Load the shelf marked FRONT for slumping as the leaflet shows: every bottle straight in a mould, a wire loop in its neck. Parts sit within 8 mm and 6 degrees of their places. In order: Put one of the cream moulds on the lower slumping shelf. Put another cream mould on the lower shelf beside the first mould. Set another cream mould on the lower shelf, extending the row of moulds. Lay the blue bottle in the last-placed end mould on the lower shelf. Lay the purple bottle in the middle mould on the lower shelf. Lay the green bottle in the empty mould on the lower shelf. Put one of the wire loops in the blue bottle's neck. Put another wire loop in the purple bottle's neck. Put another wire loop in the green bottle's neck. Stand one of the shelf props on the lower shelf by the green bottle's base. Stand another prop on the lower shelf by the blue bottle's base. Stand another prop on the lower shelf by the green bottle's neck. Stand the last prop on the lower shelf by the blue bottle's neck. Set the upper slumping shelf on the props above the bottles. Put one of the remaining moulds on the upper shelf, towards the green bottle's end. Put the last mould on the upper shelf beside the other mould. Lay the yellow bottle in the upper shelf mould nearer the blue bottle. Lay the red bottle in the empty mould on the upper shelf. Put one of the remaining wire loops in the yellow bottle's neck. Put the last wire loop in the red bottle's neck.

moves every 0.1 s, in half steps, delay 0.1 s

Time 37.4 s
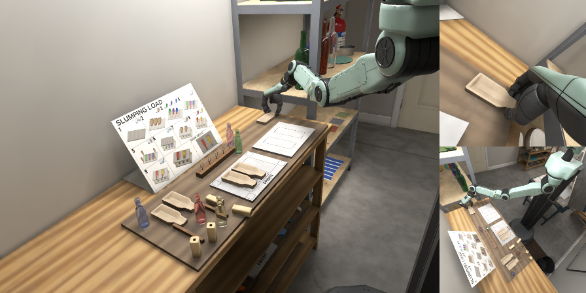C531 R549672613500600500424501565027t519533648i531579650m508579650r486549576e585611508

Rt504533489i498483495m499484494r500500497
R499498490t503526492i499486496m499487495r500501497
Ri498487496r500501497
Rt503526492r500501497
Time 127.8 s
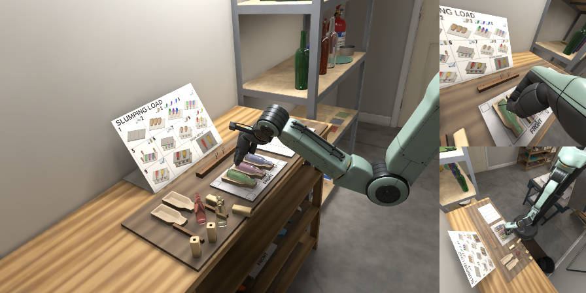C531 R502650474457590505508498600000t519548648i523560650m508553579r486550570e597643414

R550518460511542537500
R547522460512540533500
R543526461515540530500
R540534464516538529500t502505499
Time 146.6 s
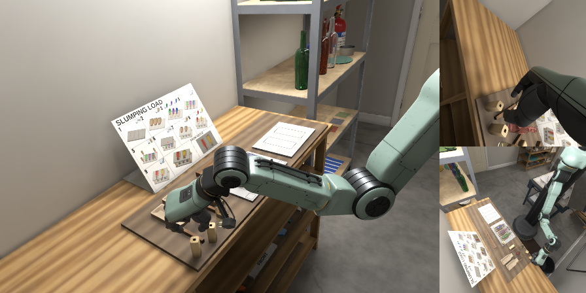C531 R466651399501594534400501502022t519528648i520585650m508553589r487548580e571631396

hold
hold
R499520496501506501500t500502500i500497500
R500536497501512501500r500500499
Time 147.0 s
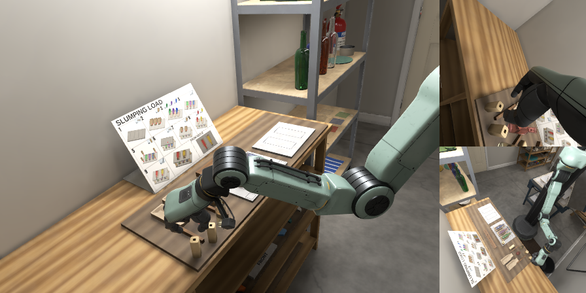C531 R465651399501594535400500503022t519528648i520585650m508553589r487548580e571630395

R499548496500510500500t500500501i500499500r500501500
R497548497500508500500t500500501i500498500
R497540497t501505499i501494499m500500499r500500499
R497530497t500501500i500499500m499500500r500499500
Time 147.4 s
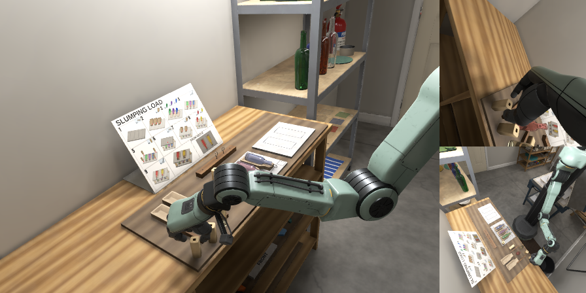C531 R466660399504594535400500510020t519529649i520583650m508553589r487549580e573632395

R497520500
R497514500m500500501r500500501
hold
R496506501
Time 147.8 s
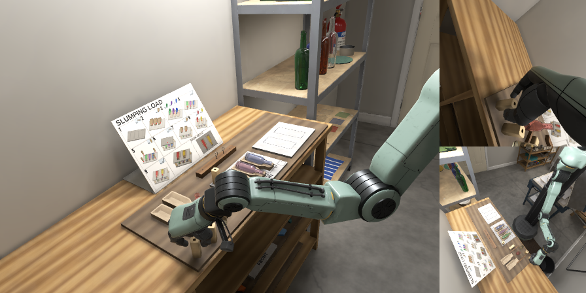C531 R466663399503594535400500510018t519530649i520582650m508553589r487548580e574632395

hold
hold
hold
hold
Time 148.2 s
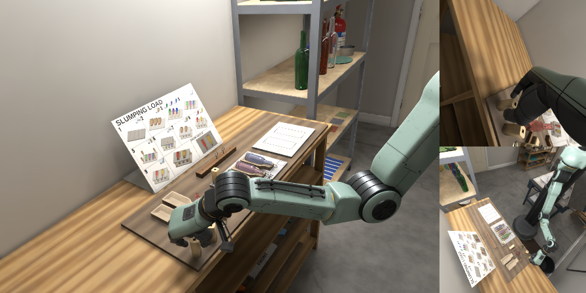C531 R466663398503594535400500510018t519530649i520582650m508553590r487548580e574632395

R496504507
R497504508
hold
hold
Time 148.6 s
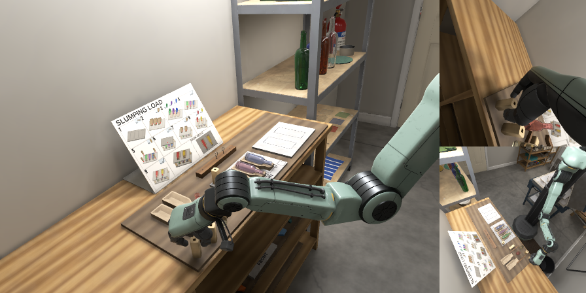C531 R466663399503594535400500510018t519530649i520582650m508553590r487548580e574633396

hold
Rt500502500i500499500
Rt500506500i500496500
Rt500506500i500495500
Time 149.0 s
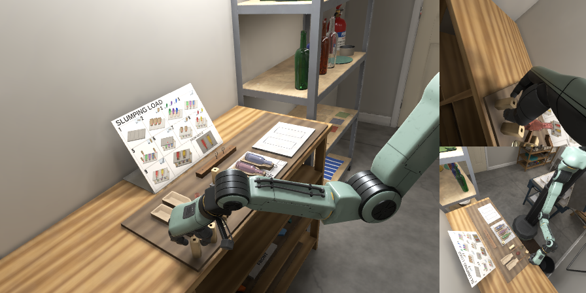C531 R466663400503594534400500510017t519531649i520582650m508553590r487548580e574633396

Rt500506500i501495500
Rt500505500i501495500
Rt500505500i501495500
Rt500502499i500498499
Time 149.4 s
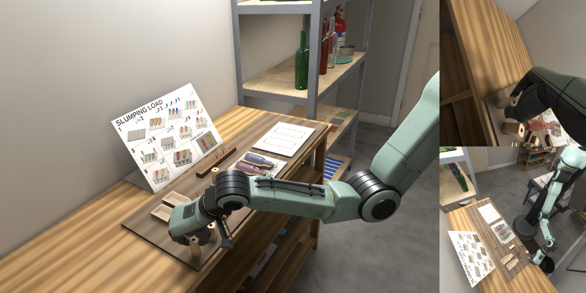C531 R466663400503594534400500510009t519537649i521577650m508553590r487548580e574633396

Rt501506498i501494498m500500498r500500498
Rt501511497i501490497m500499496r500500496
Rt501513496i501488497
Rm500500496r500500496
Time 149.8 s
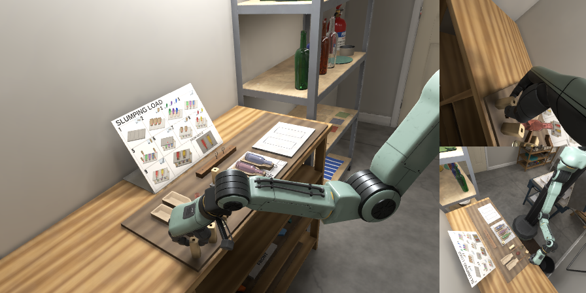C531 R466663400503594535400500510007t520538649i521576650m508552587r487548577e574633396

Ri502488497m500500496r500500497
Rt501512497m500500496r500500497
R496490499i502487496m500500496r500501497
R496468501
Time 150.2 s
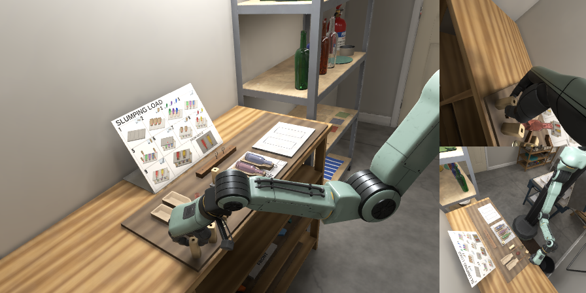C531 R466663399503594535400500510006t520538648i521575650m508552582r487548573e574633395

R498442507m500500496r500501497
R503422514500502500500
R511412534500506500500m500500497r500501497
R519410557499508499500
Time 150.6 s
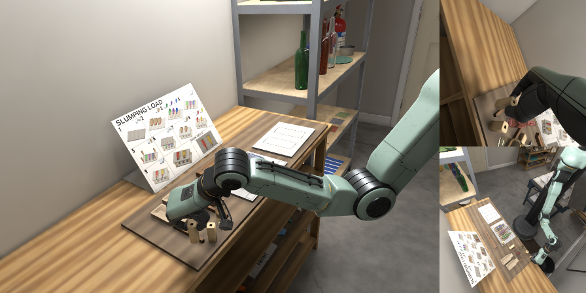C531 R467648402503594535401499511007t519538649i521575650m508552578r487550570e571631396

R527424580499510499500i502488497m500501498r500501498
R533442598501512499500
R537462611501514499500
R537476617500516497500
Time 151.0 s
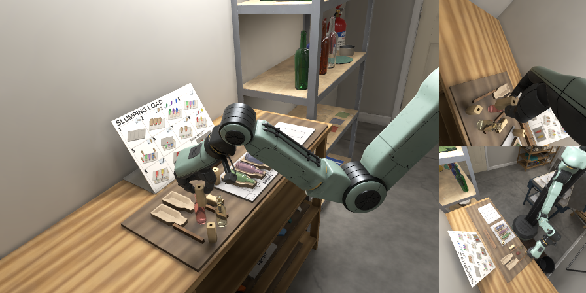C531 R474631420505594534402499519007t520538649i521575650m508553576r486551568e568629402

R539490618500516497500
R540498617501514499500
R542506613501514499500
R540510608501516499500
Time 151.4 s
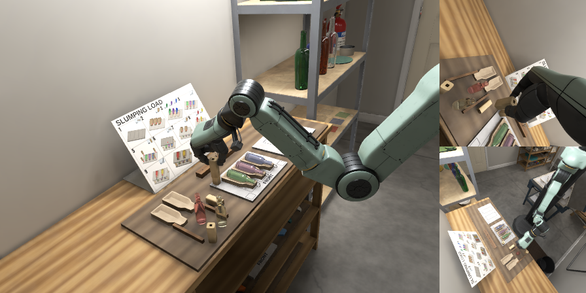C531 R484629447510594533405499530007t520538649i521575650m508553576r486551568e570630412

R539512604503516500500
R540514600503514500500
R542516596504514499500
R541518594504516499500
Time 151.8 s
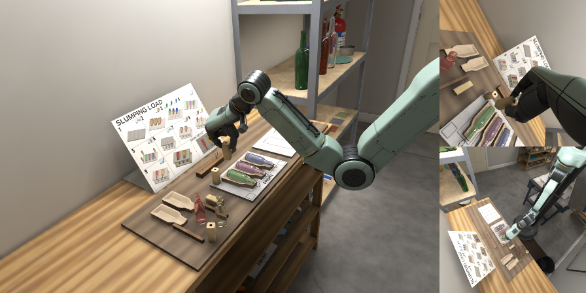C531 R493632474513594531409500541007t520538649i521575650m508553576r486551568e574632421

R539524598501516499500
R537530608501514499500
R540536614501514499500
R543544614500514500500
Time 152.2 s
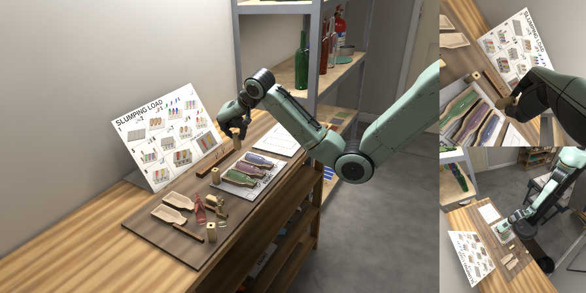C531 R502637496518594530414500551007t520538649i521575650m508553576r486551568e579632430

R538552603501512501500
R530556583503512500500
R519552551503508500500
R509546527503504500500
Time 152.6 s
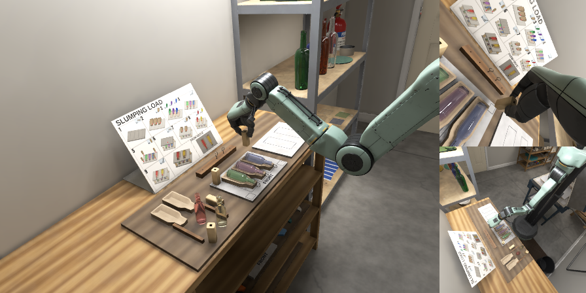C531 R510648518521594528419500559007t520538649i521575650m508553576r486551568e583632437

R504538513
R501526507
R500518503
R500512500
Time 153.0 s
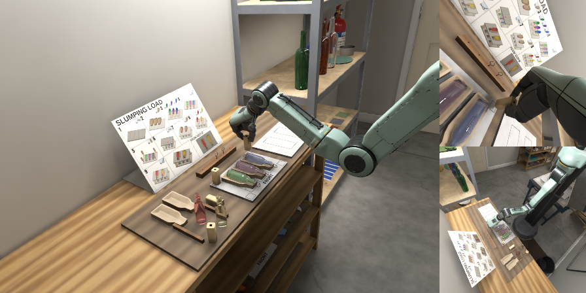C531 R511655522521594528420500560007t520538649i521575650m508553576r486551568e586633438

R497508497
hold
hold
R499502499
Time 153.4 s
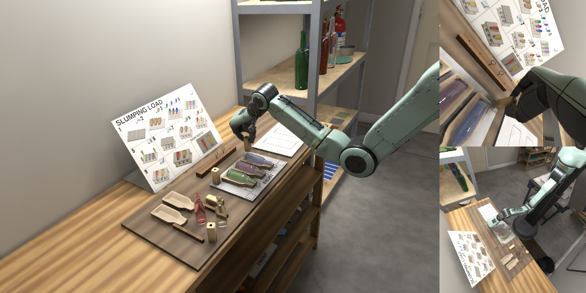C531 R511656521521593529420500560007t520538649i521575650m508553576r486551568e586634437

hold
hold
R497502497500502500500
hold
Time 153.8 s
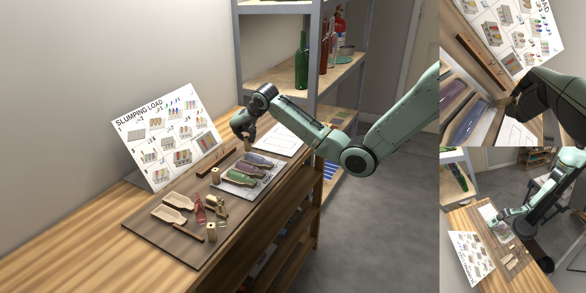C531 R511656522521594528420500560007t520538649i521575650m508553576r486551568e586634437

R500504497501500501500
R506514497501502504500
R507520499501502507500
R504520499501502504500
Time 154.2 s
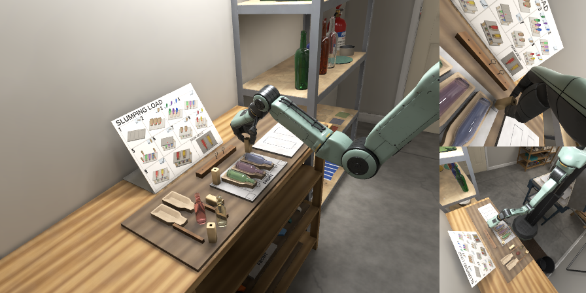C531 R512658521519594529421498561007t520538649i521575650m508553576r486551568e587635436

R501518499
R497512497
R497508497501500501500
hold
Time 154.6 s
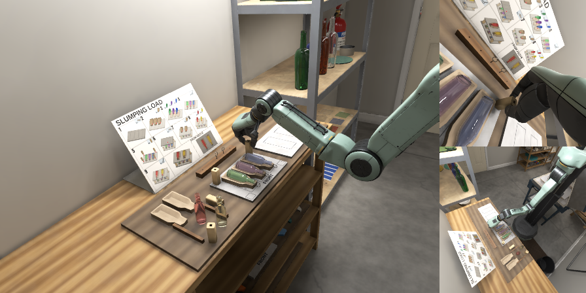C531 R512661522518594529421496561007t519538649i521575650m508553576r486551568e589636435

hold
hold
Rt502507498i501492498r500501500
Rt500501500i500499500r500501500
Rt500499500i500501500r500499500
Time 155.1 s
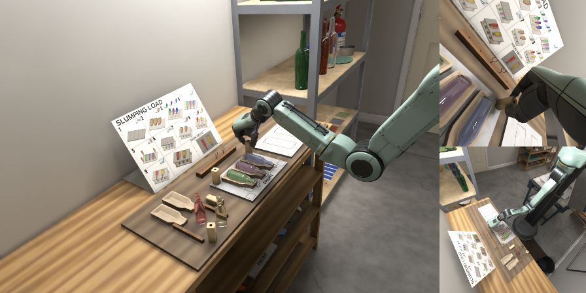C531 R512661522517594529421495561007t519538649i521576650m508553576r486551568e590636435

Rr500499500
Rt500499500i500501500
Rt500499500
Rt500496500i499504500
Rt500492500i499507499m500499506r500499505
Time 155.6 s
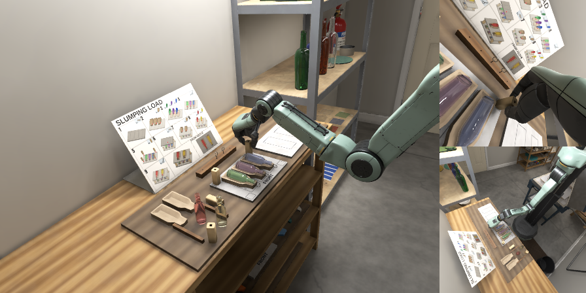C531 R513661522517594529421495561010t519536649i521578651m508553576r486550568e590636435

Rt500494500i499505499m500499507r500498507
Rt501496500m500501508r500497508
Rm500500504r500499507
Rm500500503r500500505
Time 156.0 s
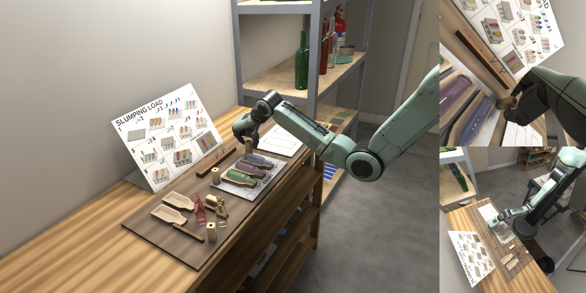C531 R513661522517594529421495561019t519530649i520584650m508553583r487548574e590636435

Rm499500503
hold
Rm500500503r500500501
hold
Rm500500502
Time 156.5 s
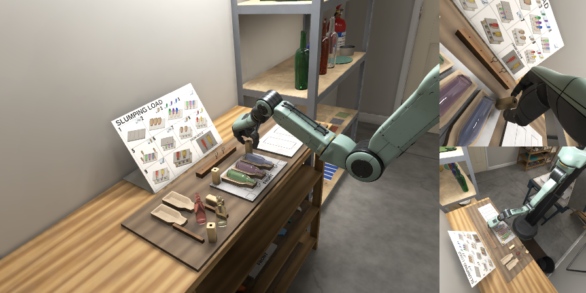C531 R513661522517594529421495561020t520529649i520584650m508552588r487548580e590636435

Rm500500502
hold
R499502496
R500500494
R500500494
hold
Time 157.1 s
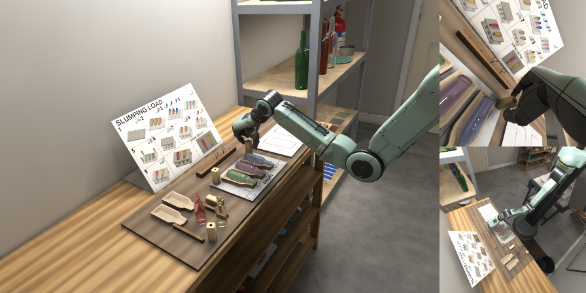C531 R513661521517594529421495561020t520529649i520584650m508552589r487548580e590636435

hold
R497486497t500498500i500501500
R497466494
R489454474499498499500
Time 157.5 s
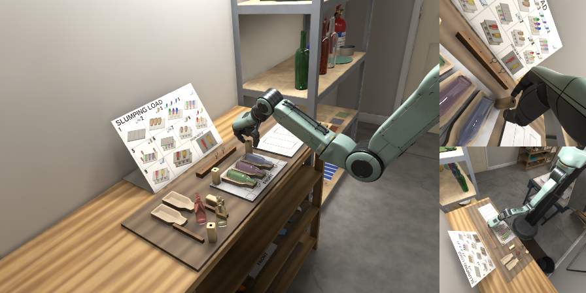C531 R513658521517594529421495561021t519528649i520584650m508552590r487548580e590636435

R481452449499494499500
R472458422501492499500
R464470399500490497500
R460476389499490499500
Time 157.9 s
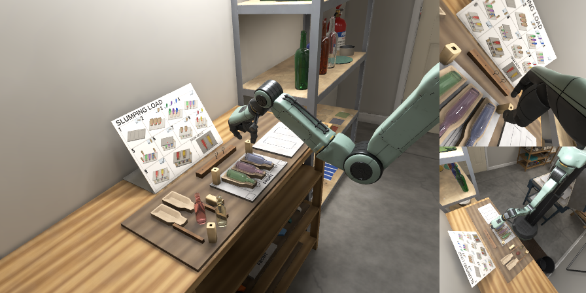C531 R509648508516594530418496557022t519527649i520585650m508552590r487548580e587636432

R458480387499490499500
R460484389497488497500
R460486389497488497500
R458486387499490499500
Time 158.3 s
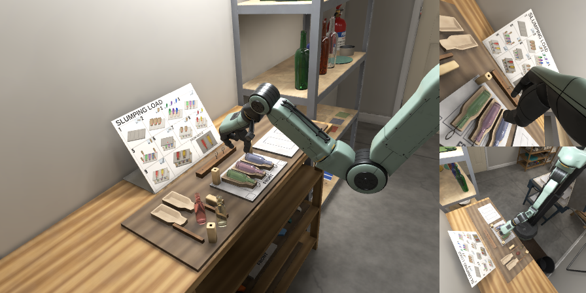C531 R501643483514594531414497550022t519527649i520585650m508552590r487548580e585637424

R458486387499490499500
R458486387497488497500
R458488387497488497500
R458492387499488499500
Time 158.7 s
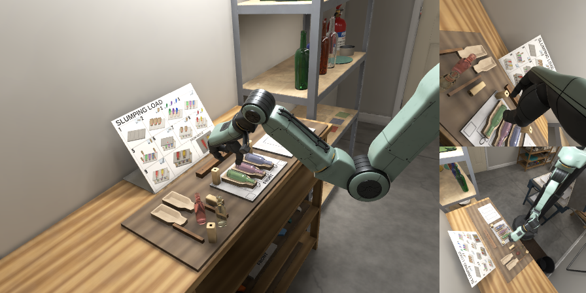C531 R492639458513594532409498542022t519527649i520585650m508552590r487548580e581636415

R460494389499488499500
R458500387499488499500
R458508387499490499500
R461520393499490499500
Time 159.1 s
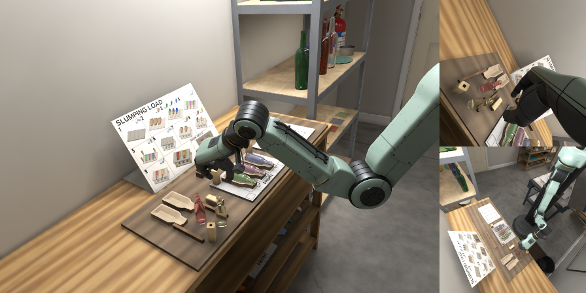C531 R484638432511594533406499534022t519527649i520585650m508552590r487548580e576634405

R465530403499490499500
R473540426497492500500
R480544450497494500500
R489542474
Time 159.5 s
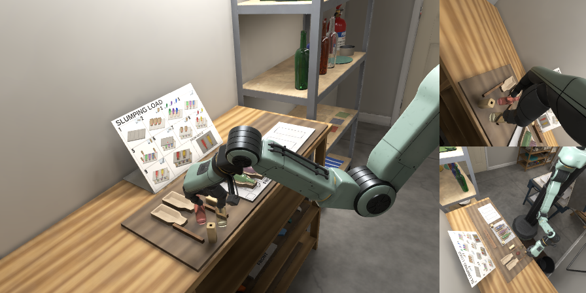C531 R478644413510594533404500528022t519527649i520585650m508552590r487548580e574633398

R493534493
R496524501
R497516506
R496510507
